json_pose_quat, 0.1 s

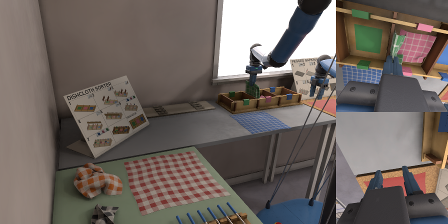R 393 -288 96, 1 0 -100, 100 1 1, 48. L 612 37 148, 0 0 -100, -2 -100 0, 3. Base. Camera -765 1124 629, 87 -32 -38, -34 -94 0
{"right": {"position": [0.393, -0.288, 0.096], "rotation": [0.002, 0.704, 0.710, 0.004], "gripper": 0.048}, "left": {"position": [0.612, 0.037, 0.148], "rotation": [0.001, -1.000, 0.010, -0.001], "gripper": 0.003}, "base": [0.000, 0.000, 0.000]}

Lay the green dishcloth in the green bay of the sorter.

{"left": {"position": [0.612, 0.052, 0.142], "rotation": [-0.001, -1.000, 0.010, 0.000], "gripper": 0.000}}
